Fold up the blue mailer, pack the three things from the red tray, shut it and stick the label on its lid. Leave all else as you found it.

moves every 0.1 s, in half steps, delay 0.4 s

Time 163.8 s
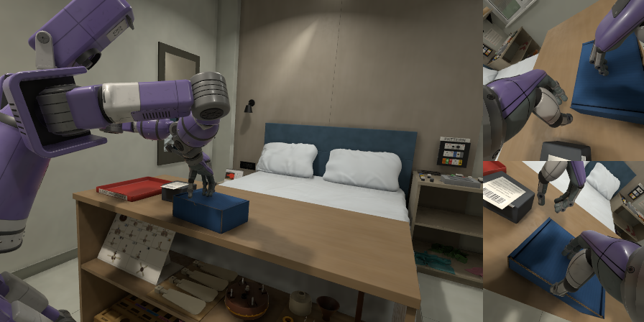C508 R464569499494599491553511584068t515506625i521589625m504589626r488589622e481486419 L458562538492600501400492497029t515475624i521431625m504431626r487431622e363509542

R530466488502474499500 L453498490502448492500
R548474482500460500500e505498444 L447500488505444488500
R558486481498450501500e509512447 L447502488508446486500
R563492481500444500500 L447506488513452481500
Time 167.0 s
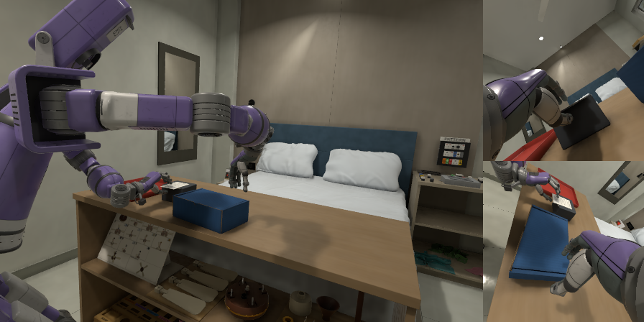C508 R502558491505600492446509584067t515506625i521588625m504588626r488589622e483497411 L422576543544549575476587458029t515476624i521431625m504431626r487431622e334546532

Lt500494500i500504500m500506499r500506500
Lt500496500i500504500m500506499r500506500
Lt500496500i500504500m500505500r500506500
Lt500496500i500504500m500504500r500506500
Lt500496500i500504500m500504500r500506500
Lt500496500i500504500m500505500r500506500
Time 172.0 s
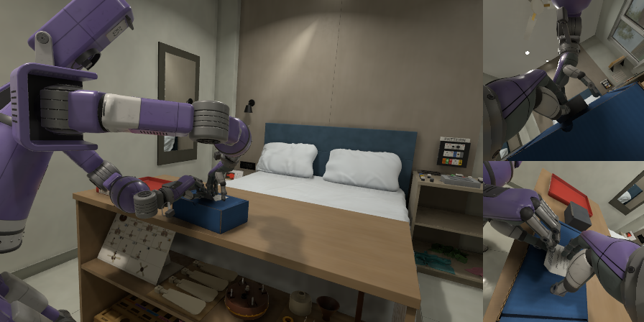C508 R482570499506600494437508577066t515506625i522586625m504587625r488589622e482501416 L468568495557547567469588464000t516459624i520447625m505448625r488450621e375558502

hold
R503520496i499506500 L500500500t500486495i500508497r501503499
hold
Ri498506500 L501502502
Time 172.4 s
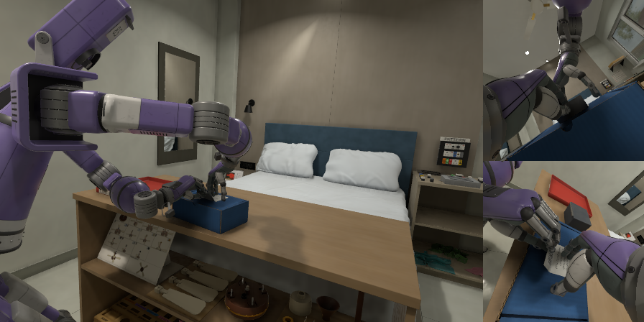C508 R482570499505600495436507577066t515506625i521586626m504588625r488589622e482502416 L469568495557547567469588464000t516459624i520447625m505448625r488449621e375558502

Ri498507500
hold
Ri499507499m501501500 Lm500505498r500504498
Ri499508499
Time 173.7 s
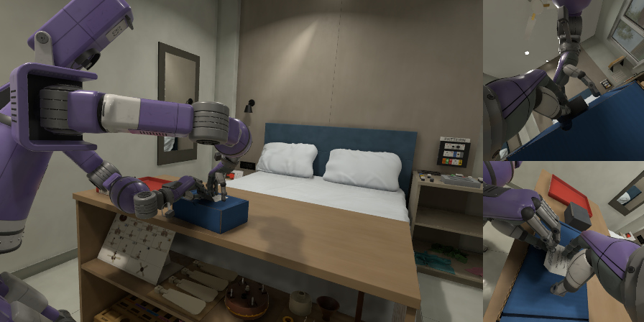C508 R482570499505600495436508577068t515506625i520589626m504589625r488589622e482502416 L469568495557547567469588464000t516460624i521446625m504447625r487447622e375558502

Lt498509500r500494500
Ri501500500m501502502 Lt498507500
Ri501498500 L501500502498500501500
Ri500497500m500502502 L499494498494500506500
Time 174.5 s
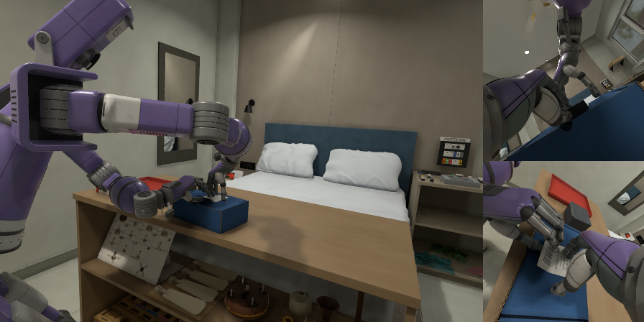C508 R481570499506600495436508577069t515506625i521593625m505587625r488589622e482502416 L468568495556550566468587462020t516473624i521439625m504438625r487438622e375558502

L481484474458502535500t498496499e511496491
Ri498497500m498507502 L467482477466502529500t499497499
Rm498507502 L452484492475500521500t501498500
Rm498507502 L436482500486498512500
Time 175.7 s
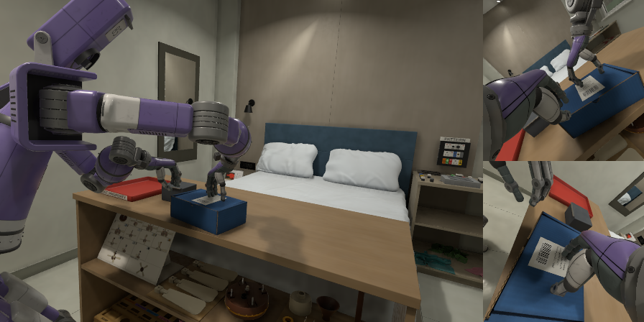C508 R481570499506600495436508576066t515506625i521587625m504587625r488589622e482502416 L441560489527591531441541430015t514468624i521438625m504438625r487438622e367561505

hold
Rm499506503
Ri500501500m500506503
Ri500501500 L504502503
Rm500506502
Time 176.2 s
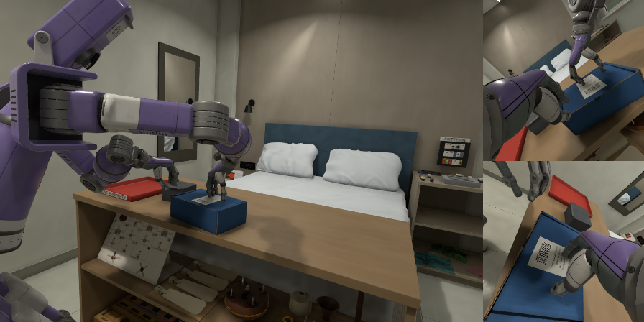C508 R481570499506600495436508577067t515506625i521587625m503590625r488589622e482502416 L440560489526591531441541430015t514468624i521438625m504438625r487438622e367561505

Rm500505502 L504502503
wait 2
R501516493492504498500 L498498501t501502500i500498500m500498500r500498500
R498512488492506498500m500504502 L494496501t501508500i500493500m500492500r500492500
R488510479 L490494503t500513500i500488500m500487500r500490500e493508495
R479508466495504498500 L486492503t500516500i500484500m500485500r500484500e486514487
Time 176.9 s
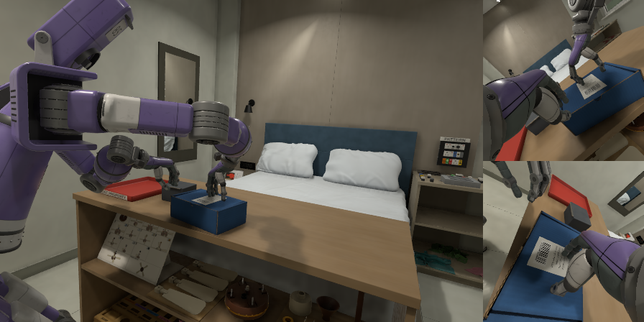C508 R482570499506600495436507577068t515506625i521588625m504589625r488589622e482502416 L440560489526591531441541430015t514468624i521438625m504438625r487438622e367561505

R471508457m502501501 L484492500t500517500i500483500m500483500r500484500e486516483
R468510456m502499501 L484492500t500517500i500484500m500484500r500482500e486514483
R469510458m502498500 L484492500e486514483
R473508460m502497500 L483490503e488514484
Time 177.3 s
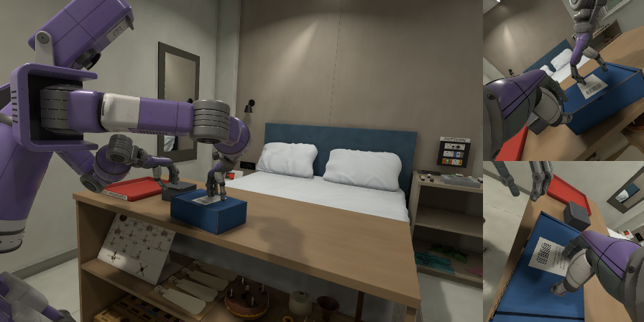C508 R481570498506600494439508579069t515506625i521588625m502591626r488589622e483501414 L439559490526591531441541430030t515475624i521431625m504431625r487431622e366561505

R485508477m502497500 L485492502e488514484
R500506496m502497500 L485492502e488512484
R517506518m502497500 L488494502e491508489
R530506536m501497500 L491498500e493506492
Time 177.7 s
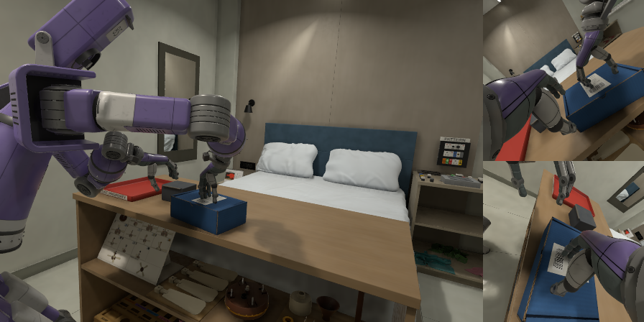C508 R474570489506600494440509580069t515506625i521588625m503592626r488589622e483499404 L435557490526591531441541430069t515495624i521411625m504411625r487410622e363565501

R536506544
R540504546
R536498544m499502501
R534488536
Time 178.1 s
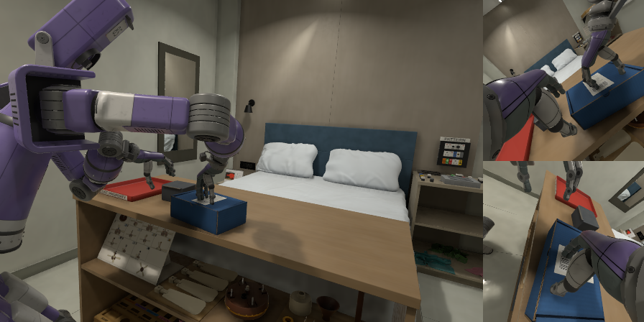C508 R473570488506600493440509579067t515506625i521588625m506588626r488589622e483499404 L432555490526591531441541430073t515497624i521410625m504410625r487409622e361567498

R527468512499504498500m498502500
R525446488499508498500e503468485
R533442456497516499500e505460451
R543448434497524499500e506468433
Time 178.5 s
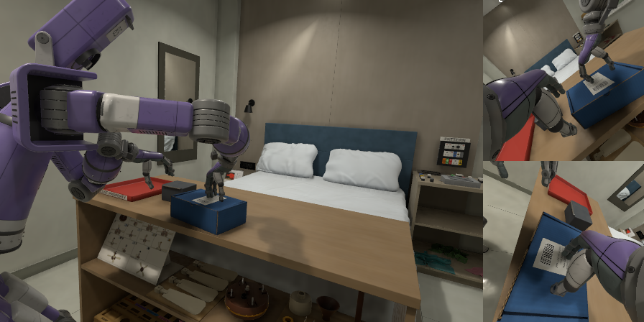C508 R481570498506600492439510579066t515506625i521588625m506586626r488589622e483501414 L432555490526591531441541430073t515497624i521410625m504410625r487409622e360567498

R552456420497528499500e502478418
R556456416497530499500e497482412 L500500500
R558458412497532499500e492484417
R555458419497530499500e488486426
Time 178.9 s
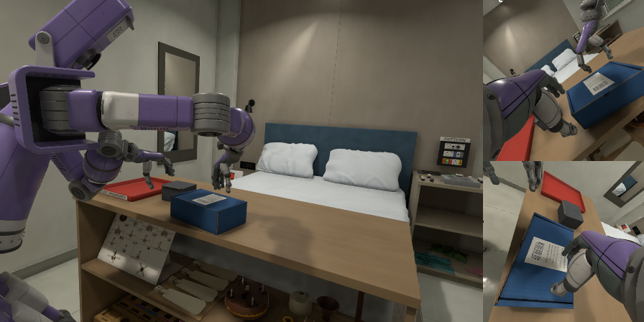C508 R489559493506599490447511584067t515506625i521588625m504588626r488589622e483494407 L432555490526591531441541430073t515497624i521410625m504410625r487409622e360567498

R545466433497526499500e489490444
R531480453497518499500e492496461
R516488475
R507496492500502500500
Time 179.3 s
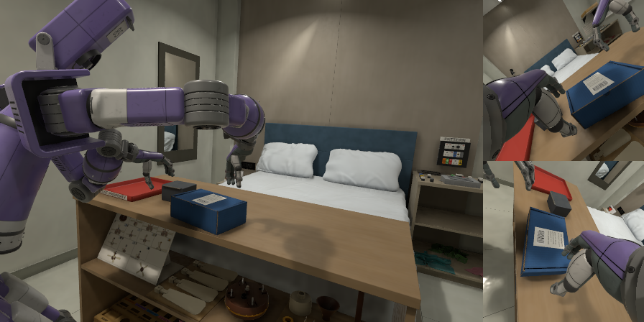C508 R501549475504599488468513594067t515506625i521588625m504588626r488589622e482491389 L432555490526591531441541430073t515497624i521410625m504410625r487409622e360567498

hold
hold
R498500501
hold
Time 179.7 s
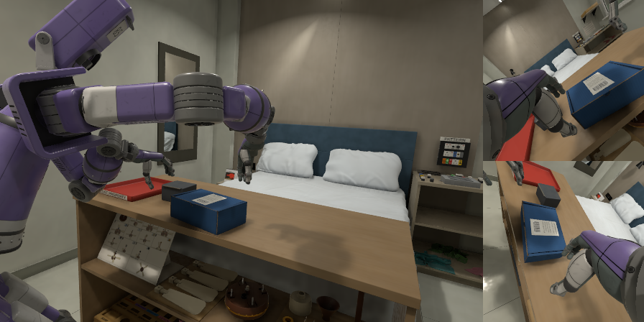C508 R506545466503599487478514597067t515506625i521588625m504588626r488589622e480490384 L432555490526591531441540430073t515497624i521410625m504410625r487408622e360568498

L499500498
hold
L499500498
hold
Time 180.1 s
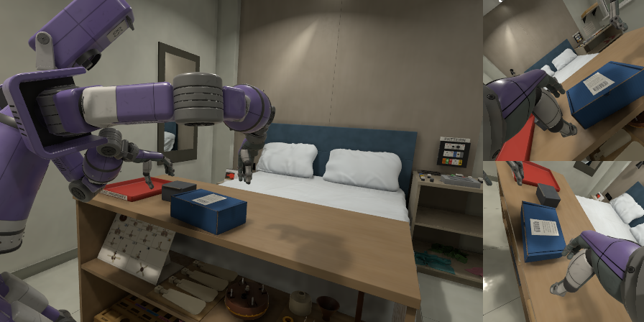C508 R506545466503599487479514597067t515506625i521588625m504588626r488589622e480490384 L432555490526591531441541430073t515497624i521410625m504410625r487408622e360567498

hold
hold
hold
hold
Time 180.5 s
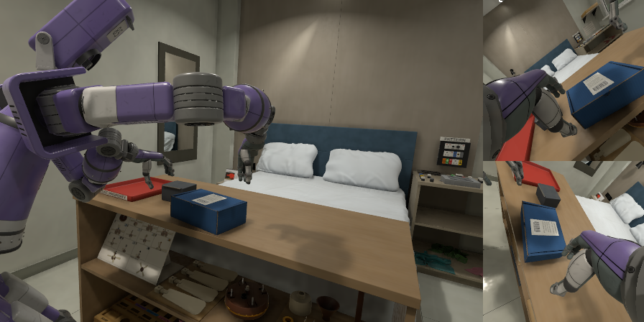C508 R506545466503599487479514597067t515506625i521588625m504588626r488589622e480490384 L431555490526591531441541430073t515497624i521410625m504410625r487408622e361567498

hold
hold
hold
hold
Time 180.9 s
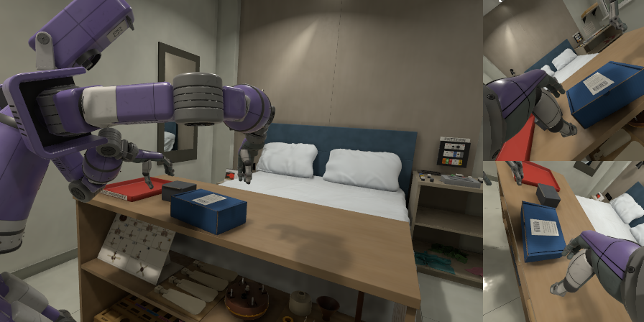C508 R506545466503599487479514597067t515506625i521588625m504588626r488589622e480490384 L431555490526591531441540430073t515497624i521410625m504410625r487408622e361568497

hold
hold
hold
hold
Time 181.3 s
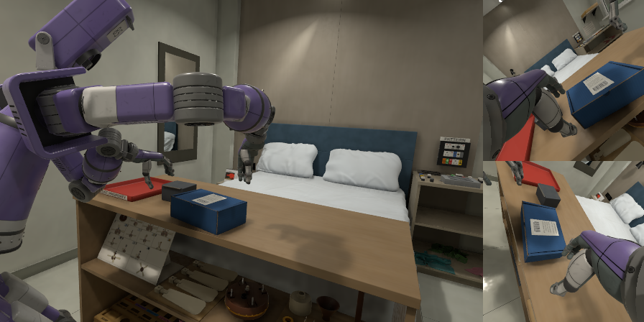C508 R506545466503599487479514597067t515506625i521588625m504588626r488589622e480490384 L431555490526591531441540430073t515497624i521410625m504410625r487408622e361568497

done
